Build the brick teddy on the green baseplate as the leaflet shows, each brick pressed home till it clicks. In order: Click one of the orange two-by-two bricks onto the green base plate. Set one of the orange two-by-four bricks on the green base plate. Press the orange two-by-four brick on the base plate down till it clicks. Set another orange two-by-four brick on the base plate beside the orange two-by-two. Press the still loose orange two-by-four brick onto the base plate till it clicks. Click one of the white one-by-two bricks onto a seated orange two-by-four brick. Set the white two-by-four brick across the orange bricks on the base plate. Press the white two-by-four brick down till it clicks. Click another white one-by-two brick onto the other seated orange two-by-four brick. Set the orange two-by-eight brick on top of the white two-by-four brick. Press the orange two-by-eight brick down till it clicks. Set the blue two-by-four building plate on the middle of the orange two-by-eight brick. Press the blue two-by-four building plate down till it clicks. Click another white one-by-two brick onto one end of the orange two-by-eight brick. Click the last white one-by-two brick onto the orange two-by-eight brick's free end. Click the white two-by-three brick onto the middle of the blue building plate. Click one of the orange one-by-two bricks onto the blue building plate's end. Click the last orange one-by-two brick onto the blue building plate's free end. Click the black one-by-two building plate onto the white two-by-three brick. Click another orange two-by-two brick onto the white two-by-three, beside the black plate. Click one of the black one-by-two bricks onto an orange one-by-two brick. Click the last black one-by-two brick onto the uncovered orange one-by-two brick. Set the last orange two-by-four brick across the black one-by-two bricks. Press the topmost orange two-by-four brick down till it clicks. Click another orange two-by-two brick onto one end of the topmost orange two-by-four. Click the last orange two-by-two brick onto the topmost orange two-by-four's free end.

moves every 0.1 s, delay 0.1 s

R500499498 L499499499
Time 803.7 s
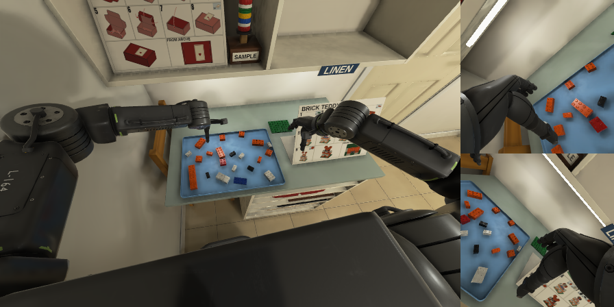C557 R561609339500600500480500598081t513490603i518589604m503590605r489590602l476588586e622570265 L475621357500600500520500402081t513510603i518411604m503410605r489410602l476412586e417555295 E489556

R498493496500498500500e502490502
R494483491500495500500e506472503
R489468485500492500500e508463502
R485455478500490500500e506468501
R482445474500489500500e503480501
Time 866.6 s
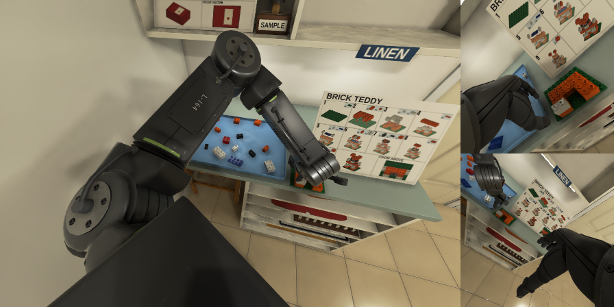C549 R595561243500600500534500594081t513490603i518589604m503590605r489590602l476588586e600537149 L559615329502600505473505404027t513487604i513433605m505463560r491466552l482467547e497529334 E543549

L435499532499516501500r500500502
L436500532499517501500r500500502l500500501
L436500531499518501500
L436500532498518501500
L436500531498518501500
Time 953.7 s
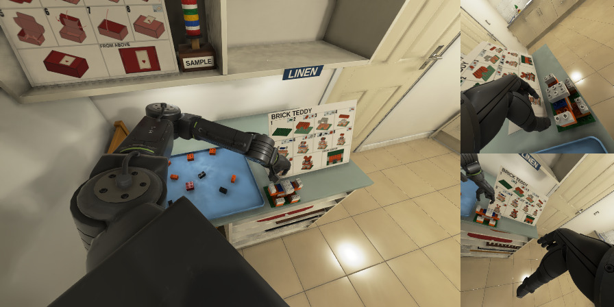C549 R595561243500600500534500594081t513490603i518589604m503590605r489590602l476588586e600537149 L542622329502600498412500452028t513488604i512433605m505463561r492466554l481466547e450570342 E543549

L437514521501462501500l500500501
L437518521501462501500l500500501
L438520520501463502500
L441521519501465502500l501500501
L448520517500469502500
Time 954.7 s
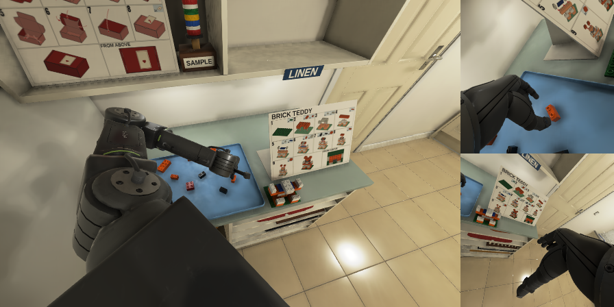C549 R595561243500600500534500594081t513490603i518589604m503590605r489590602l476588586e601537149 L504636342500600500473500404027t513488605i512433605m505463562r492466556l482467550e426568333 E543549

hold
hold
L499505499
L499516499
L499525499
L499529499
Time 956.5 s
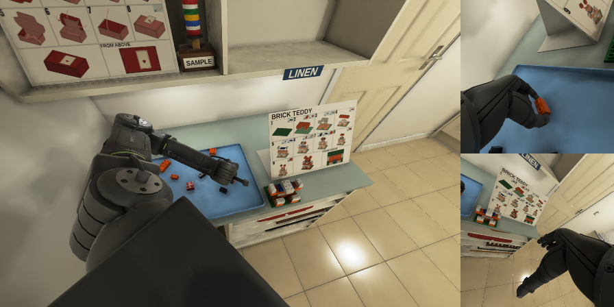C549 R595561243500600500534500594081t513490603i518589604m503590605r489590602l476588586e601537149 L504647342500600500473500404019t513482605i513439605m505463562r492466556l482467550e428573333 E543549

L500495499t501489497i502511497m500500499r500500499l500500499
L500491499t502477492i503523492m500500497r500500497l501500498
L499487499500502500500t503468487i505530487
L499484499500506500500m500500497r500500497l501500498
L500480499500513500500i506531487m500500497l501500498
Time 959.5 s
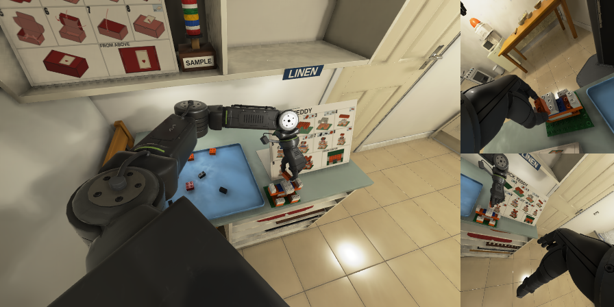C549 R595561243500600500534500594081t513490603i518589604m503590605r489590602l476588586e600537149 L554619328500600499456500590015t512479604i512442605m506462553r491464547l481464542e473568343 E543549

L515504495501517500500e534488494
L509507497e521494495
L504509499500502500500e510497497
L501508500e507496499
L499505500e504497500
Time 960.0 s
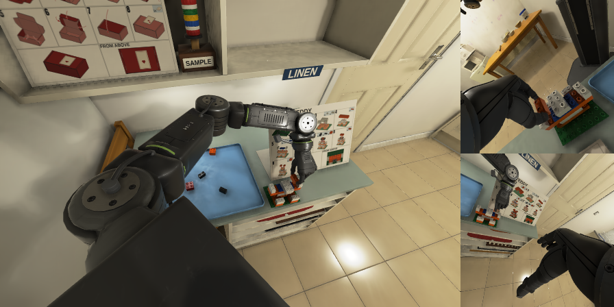C549 R595561243500600500534500594081t513490603i518589604m503590605r489590602l476588586e600537149 L560622326500600500478500598015t512479604i512442605m506462553r491464547l481464542e486564341 E543549

Le502499500
hold
hold
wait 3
L499505500
L500511500500501500500
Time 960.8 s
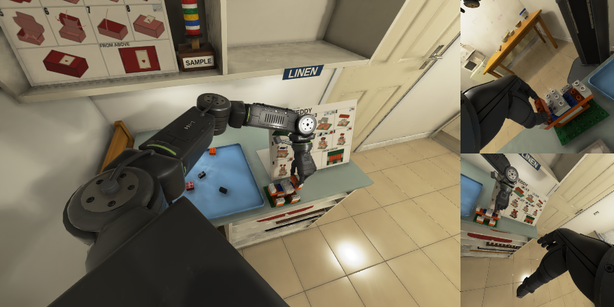C549 R595561243500600500534500594081t513490603i518589604m503590605r489590602l476588586e600537149 L561623326500600500478500598015t512479604i512442605m506462553r491464547l481464542e487563341 E543549

L500514500
L499513500
L498510500
L497508499
L497506499
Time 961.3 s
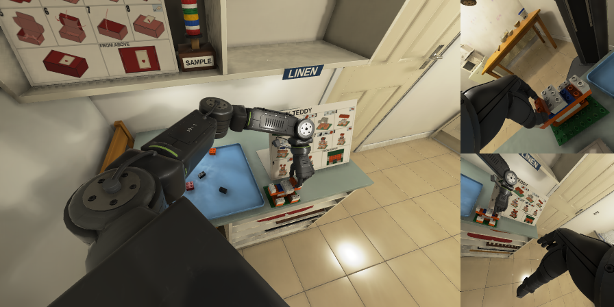C549 R595561243500600500534500594081t513490603i518589604m503590605r489590602l476588586e600537149 L561628326500600500479500598015t512479604i512442605m506462553r491464547l481464542e488566340 E543549

L498505499
hold
hold
hold
L499499501
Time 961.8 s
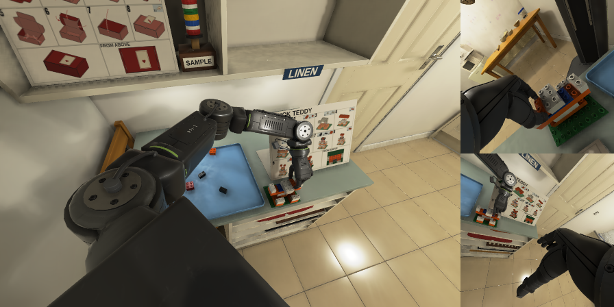C549 R595561243500600500534500594081t513490603i518589604m503590605r489590602l476588586e600537149 L561630326500600500479500598015t512479604i512442605m506462553r491464547l481464542e488567340 E543549

L499496501
L498497501
L498499500
L498501500
L499503500
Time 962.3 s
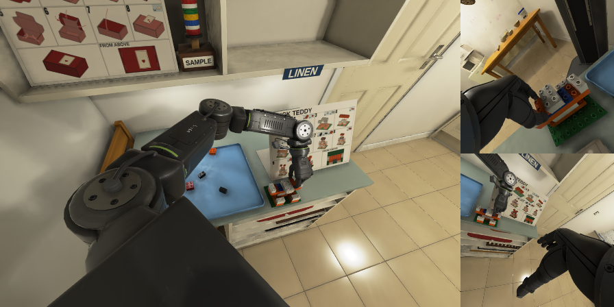C549 R595561243500600500534500594081t513490603i518589604m503590605r489590602l476588586e600537149 L560629326500600500479500598015t512479604i512442605m506462553r491464547l481464542e488567340 E543549

L499503500
L499504500
L498506500
L498507500
L498506500
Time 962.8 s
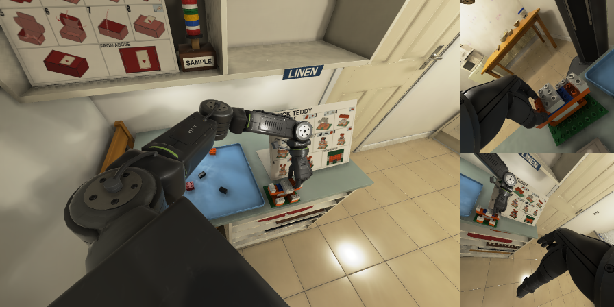C549 R595561243500600500534500594081t513490603i518589604m503590605r489590602l476588586e600537149 L560630326500600500479500598015t512479604i512442605m506462553r491464547l481464542e488567340 E543549

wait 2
L499503500t501484495i503517495
L499500500t501500500i500501500
L499498500t500501500i500499500
Lt500501500i500499500
L498496500t500501500i500499500
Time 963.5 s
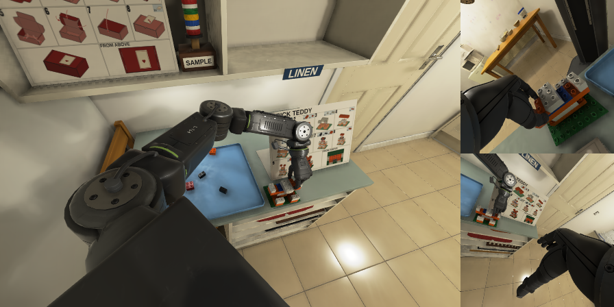C549 R595561243500600500534500594081t513490603i518589604m503590605r489590602l476588586e600537149 L560630326500600500479500598018t512481604i512439605m506462553r491464547l481464542e488567340 E543549

L498492500t500502500i500498500
L495484500t500508500i500493500m500501504r500501503l500501503
L490476501t500507500m500502506l500501502
L476474503500497500500t500504500i500497500m500501506r500501506l501502504
L457480506500493500500m500500505r500501503l500501502
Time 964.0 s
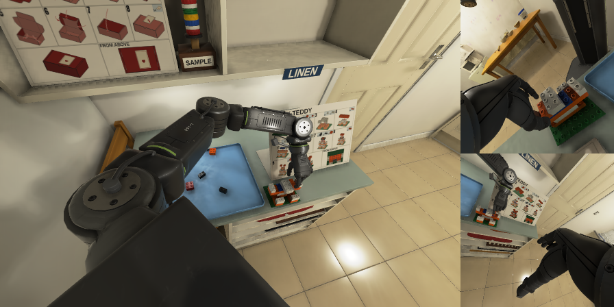C549 R595561243500600500534500594081t513490603i518589604m503590605r489590602l476588586e600537149 L558625327500600500479500598028t512488604i512433605m506464557r491465549l481465545e486565341 E543549

L440489508500488500500m500500504l501502503
L430496510500484500500r500500502l501501503
L427500510500481500500r500499503
L427504510499480500500r500500502
L428506509499478500500r500500501l500500501
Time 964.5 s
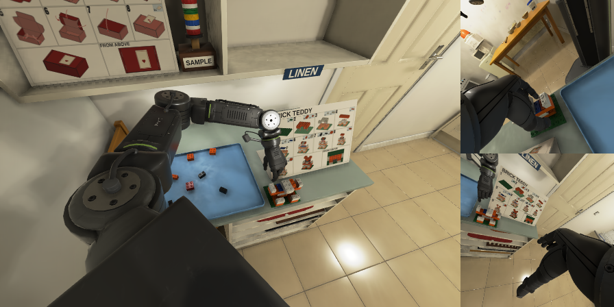C549 R595561243500600500534500594081t513490603i518589604m503590605r489590602l476588586e601537149 L534621330501600501460499592028t512488604i512433605m505464562r491466554l482468549e459562344 E543549

L429507509499477500500r500501501
L429507509499476501500
L429507509499476501500
L429507509500476501500
L429508509500476501500
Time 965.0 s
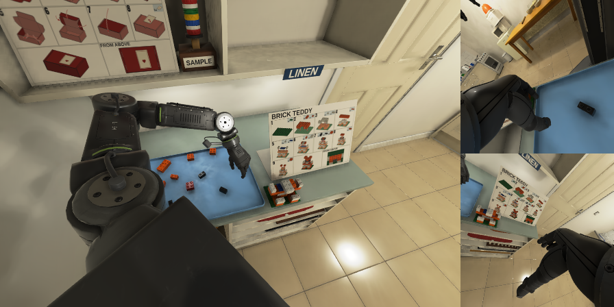C549 R595561243500600500534500594081t513490603i518589604m503590605r489590602l476588586e601537149 L504624334501600500432500573028t512488604i512433605m505464562r491467555l482468550e426559334 E543549

L429508509500476501500
L430508509500476500500
L430507510500477500500
L430507510500478500500
L429507509500479501500
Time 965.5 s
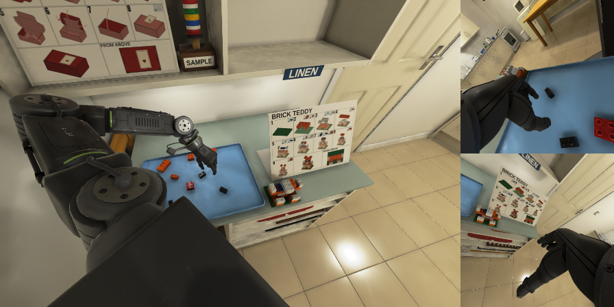C549 R595561243500600500534500594081t513490603i518589604m503590605r489590602l476588586e601537149 L475628339501600500411501545028t512488604i512433605m505464562r491467555l482468550e404550316 E543549

L429508509500480501500
L430508509500482501500
L431509509500485501500
L440512508500490501500
L456516505
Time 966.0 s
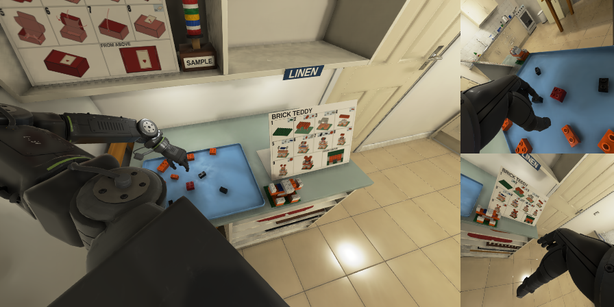C549 R595561243500600500534500594081t513490603i518589604m503590605r489590602l476588586e601537149 L445631343500600500402500520028t512488604i512433605m505464562r491467555l482468550e395544300 E543549

L475516503
L489510501
hold
hold
hold
L500506499
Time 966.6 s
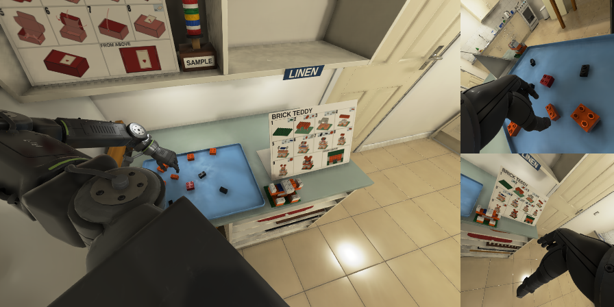C549 R595561243500600500534500594081t513490603i518589604m503590605r489590602l476588586e601537149 L436636344500600500401500517028t512488604i512433605m505464562r491467555l482468550e394545298 E543549

L500516499
L500525500
L501529500
L501524500
L500514499
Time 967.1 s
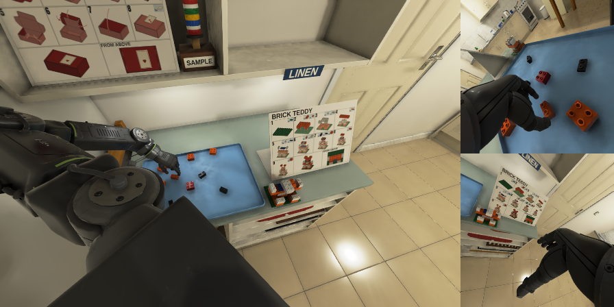C549 R595561243500600500534500594081t513490603i518589604m503590605r489590602l476588586e601537149 L437643344500600500402500517028t512488604i512433605m505464562r491467555l482468550e396548302 E543549

L500505499
hold
hold
hold
Lt500497500i500503500
L500500499t500495500i500505500
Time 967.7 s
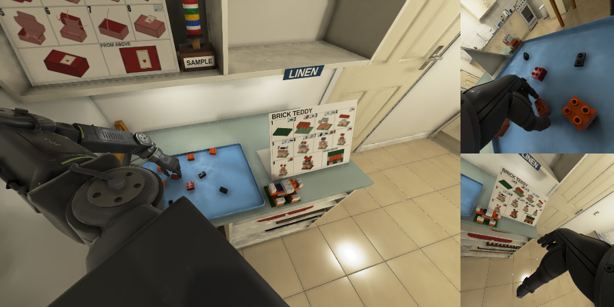C549 R595561243500600500534500594081t513490603i518589604m503590605r489590602l476588586e601537149 L437647344500600500402500517027t512488604i512433605m505464562r491467555l482468550e397550304 E543549

L500501499t500495500i500505500
Lt500496500i500505500
L500501500t500496500i500505500
L500500500t500496500i500505500
L500496500t500499500i500501500
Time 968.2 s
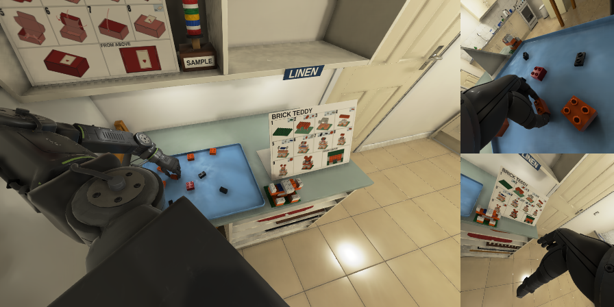C549 R595561243500600500534500594081t513490603i518589604m503590605r489590602l476588586e601537149 L437647344500600500402500517018t512482605i512440605m506464562r491467555l482468550e397550304 E543549

L500485499t501489497i502512497m500500499r500500499
L502472499t502477493i504523492m500500498r500500498l501500498
L514461496500504499500t503469488i505531487m500500497r500500497
L530457493500509499500i505530487m500500497l501500498
L547463490500514500500t503469488i504531487m500500497r500500498l501500498
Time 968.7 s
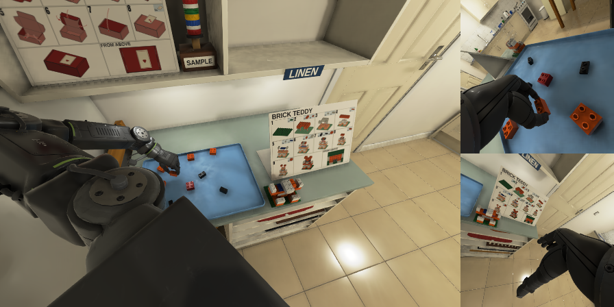C549 R595561243500600500534500594081t513490603i518589604m503590605r489590602l476588586e601537149 L439638344500600500402500519015t512480604i514442605m506464560r492467553l483468548e395547300 E543549

L558473488500518500500m500500497r500500498
L564483488500520500500r500500498l500500498
L567488487500521499500i504531486m500500497r500500498l500500498
L567489487500522499500
L567489486500523499500m500500498r500499498l500499498
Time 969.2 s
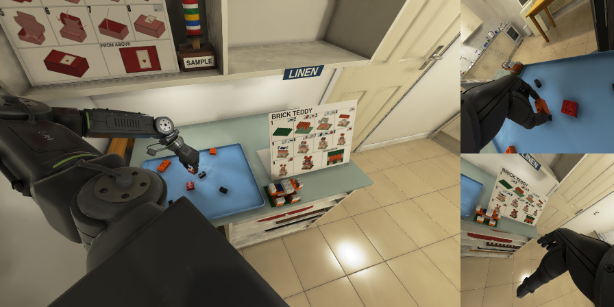C549 R595561243500600500534500594081t513490603i518589604m503590605r489590602l476588586e601537149 L464628339500600500410500545015t511480604i513442605m506464555r492467550l483468545e398546307 E543549

L567489486500524500500
L567489486500525500500
L567489487500525500500m500499499r500499499l500499499
L567489487500524499500
L567490486500524499500
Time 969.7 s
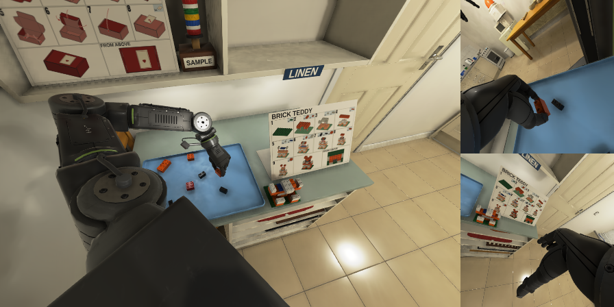C549 R595561243500600500534500594081t513490603i518589604m503590605r489590602l476588586e601537149 L492624334499600500432499573015t511480604i512443605m506463553r492465548l482466543e412554324 E543549

L566490486500523499500
L567491486500523499500m500499500r500499499l500499500
L567492486500522500500
L567493486500521500500
L567495486500519500500
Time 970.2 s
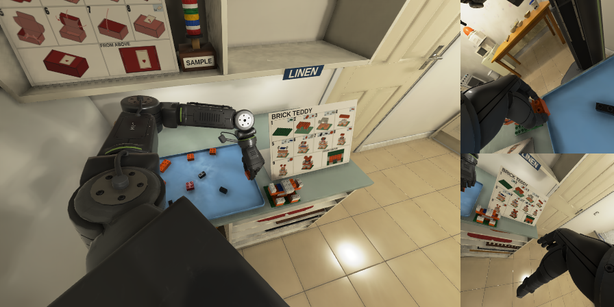C549 R595561243500600500534500594081t513490603i518589604m503590605r489590602l476588586e601537149 L520620329500600500460500592016t511480604i512443605m506462553r492464547l482465543e439563340 E543549

L566498486500516499500
L563500487500512499500
L549507489
L533512493501503499500
L515512497
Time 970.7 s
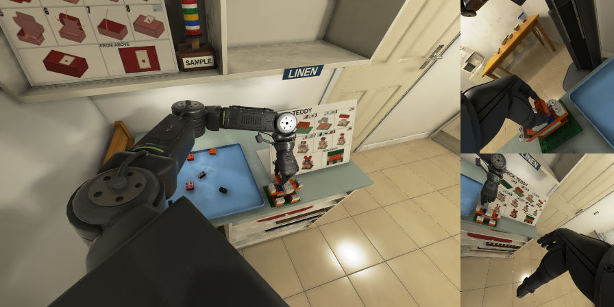C549 R595561243500600500534500594081t513490603i518589604m503590605r489590602l476588586e600537149 L546621324499600499479501598016t511480604i512443605m506462553r492464547l482465543e469569343 E543549

hold
L500502500
hold
hold
L498505500500498500500
L497510500500496500500e496500500
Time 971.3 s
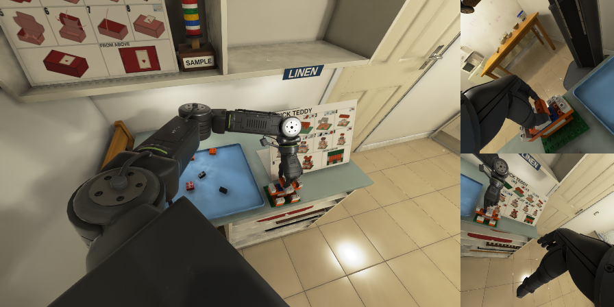C549 R595561243500600500534500594081t513490603i518589604m503590605r489590602l476588586e600537149 L549623323500600500479500598016t511480604i512443605m506462553r492464547l482465543e474570342 E543549

L497513500e499497501
L498512500e501496501
L500510500e502498500
L501508500e504498500
L500506500e503497500
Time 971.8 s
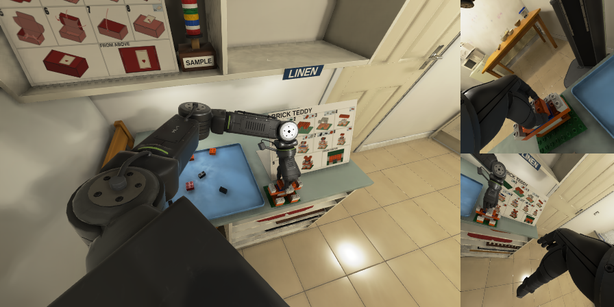C549 R595561243500600500534500594081t513490603i518589604m503590605r489590602l476588586e600537149 L548628323500600500475500597016t511480604i512443605m506462553r492464547l482465543e473570343 E543549

L500505500e504494501
Le502497500
hold
hold
hold
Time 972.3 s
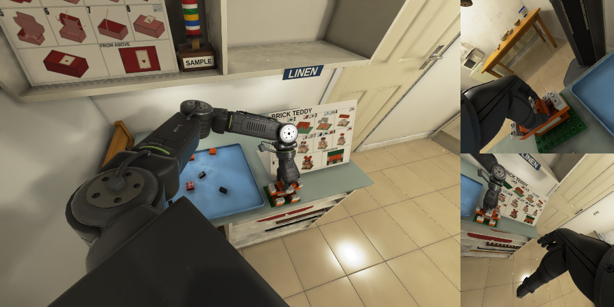C549 R595561243500600500534500594081t513490603i518589604m503590605r489590602l476588586e600537149 L549630323500600500475500597016t511480604i512443605m506462553r492464547l482465543e474569343 E543549

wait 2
L500501500
L500502500
L500504500
L499506500
L499507500
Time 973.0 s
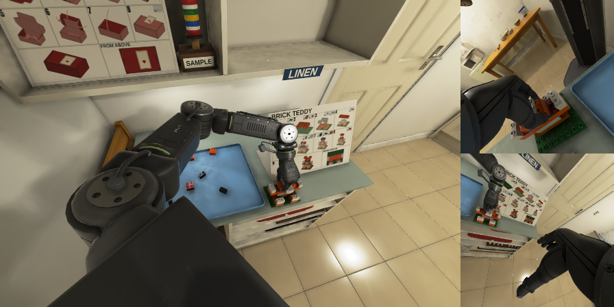C549 R595561243500600500534500594081t513490603i518589604m503590605r489590602l476588586e601537149 L549630324500600500475500597016t512480604i512443605m506462553r492464547l482465543e475569343 E543549

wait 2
Lt503476492i504524491
L499501500t501491498i501508498
L499499500t500501500i500499500
L499498500t500501500i500499500
L499497499t500502500i500499500
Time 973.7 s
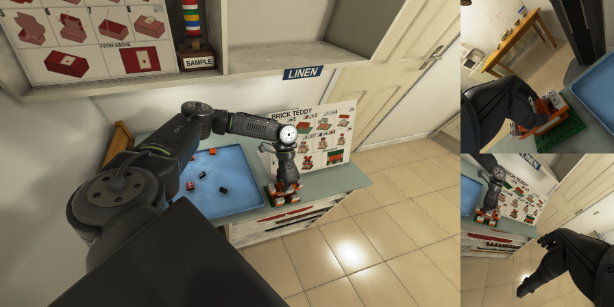C549 R595561243500600500534500594081t513490603i518589604m503590605r489590602l476588586e600537149 L549631324500600500476500597018t512482604i512440605m506462553r492464547l482465543e475569343 E543549

L499493499t500502500i500499500
L499488499t500506500i500495500m500500501r500501501l500501501
L499480500t501505500i501494500m500501504r500502503l500500502
L499475500t501503500i501496500m500502506r500501505l500501503
L499479500m500501506l501502503
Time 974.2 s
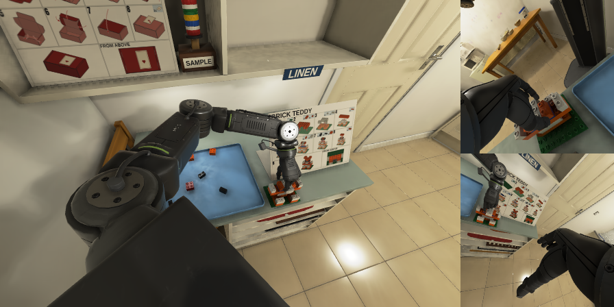C549 R595561243500600500534500594081t513490603i518589604m503590605r489590602l476588586e600537149 L549627323500600500476500597026t512487604i513435605m506463556r492466549l482465544e474568343 E543549

Lm500500505r500500502l501501504
L499496500r500500502l500500503
Lt500499500
Lr500500502l500500501
L499499499
Lt500501500i500499500
Lt500506501i499493501m500500501
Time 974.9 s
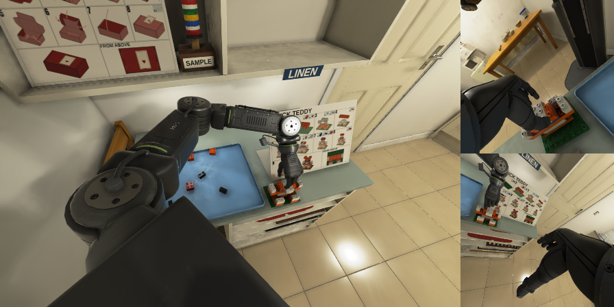C549 R595561243500600500534500594081t513490603i518589604m503590605r489590602l476588586e600537149 L549622323500600500476500597026t513487604i513434605m506463562r492466554l482467549e473566343 E543549

Lt500514501i499485501r500500501
Lt500519500i500481499l500500501
Lt500517498i501485497
hold
hold
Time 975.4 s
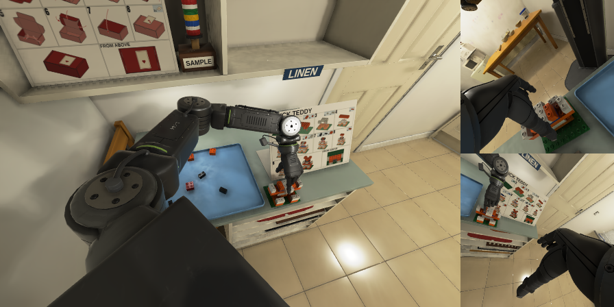C549 R595561243500600500534500594081t513490603i518589604m503590605r489590602l476588586e600537149 L549622323500600500475500597058t512508604i513413605m506463563r492466555l482467550e473566343 E543549

hold
hold
L494497499t500495501i499506501
L485491498t501491500i500511495
L469489497500499500500t500489495i500512491
L451491496500498500500t500487489i500508488
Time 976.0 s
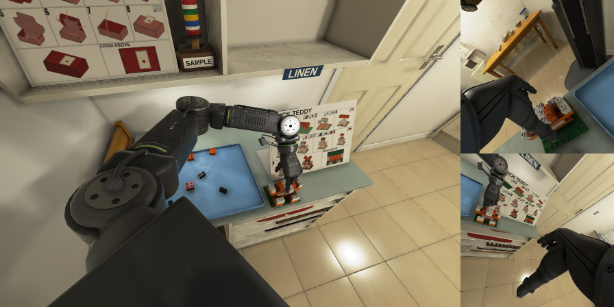C549 R595561243500600500534500594081t513490603i518589604m503590605r489590602l476588586e600537149 L547622323500600500475500597052t513505604i512420606m506463563r492466555l482467550e471566344 E543549

L438496494500497500500t500489488i500508490
L431500493500497500500t500494493i500503495
L429503493499496500500t500496496i500503498
L429506493499496500500t500499500i500498500
L429508493499495500500t500495499i501504499m500500499r500500499l500500499
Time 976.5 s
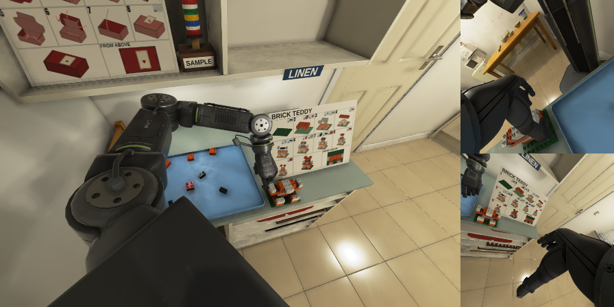C549 R595561243500600500534500594081t513490603i518589604m503590605r489590602l476588586e601537149 L524620321500600501472499596031t513490592i513432592m506463563r492466555l482467550e447563342 E543549

L430510493500495500500t500498499i500502499m499500500r499500500l500501500
L429511492500495501500t500499499
L430511492500495501500i500499500r500500501
L430510492499495501500
L430510493499495500500
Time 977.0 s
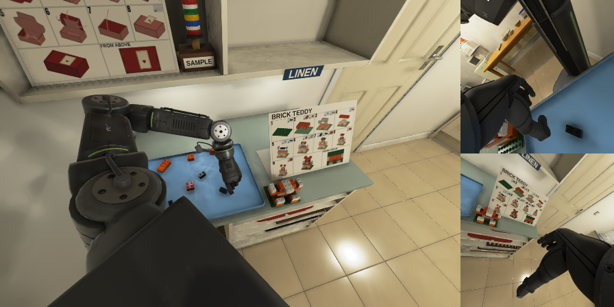C549 R595561243500600500534500594081t513490603i518589604m503590605r489590602l476588586e601537149 L495624318501600501465500593027t513488591i513434591m505463562r491466555l482468550e419558330 E543549

L430511493499496501500m501500500
L430511493500496501500
L430511492500496501500
L430511493500496500500
L432515493500496500500
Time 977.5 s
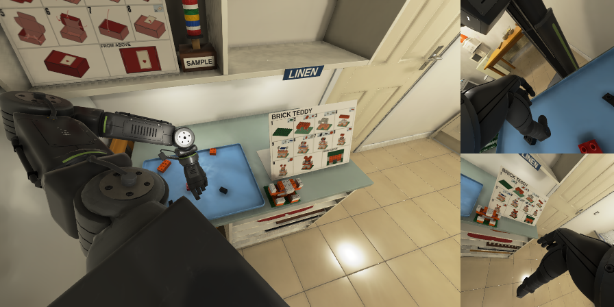C549 R595561243500600500534500594081t513490603i518589604m503590605r489590602l476588586e601537149 L466628316501600500458500591027t513488591i513433591m506463563r492466556l482468550e402546312 E543549

L435521493500497501500
L447526495500498501500
L465530497
L483526498
L494516499
